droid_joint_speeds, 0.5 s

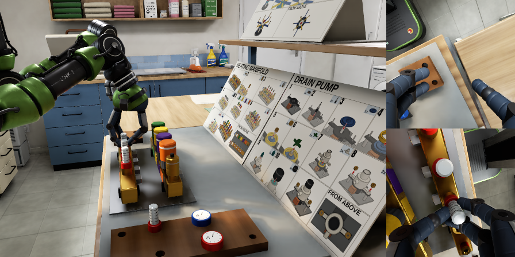R joints -42 6 105 -25 -92 -133, 417 45 105, -16 1 -99, -97 18 16, 0, tips 0 -8 143, 12 17 146, -12 -3 142. L joints 27 -3 125 -20 -86 -152, 411 431 162, 0 0 -100, 51 86 0, 60, tips 0 39 145, 12 -38 147, -12 -38 147. Torso joints 735. Base. Camera 403 -755 377, 23 93 -30, 97 -25 -2

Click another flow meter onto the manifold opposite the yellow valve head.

[-0.01, 0.00, 0.00, 0.00, 0.00, 0.01, 1.00, 0.000, -0.039, 0.023, 0.000, 0.043, 0.018, 0.000, 0.017, 0.011, 0.00, -0.01, 0.00, 0.00, 0.00, 0.00, 0.52, 0.000, 0.000, 0.000, 0.000, 0.000, 0.000, 0.000, 0.000, 0.000, 0.001, 0.000, 0.000, 0.000]
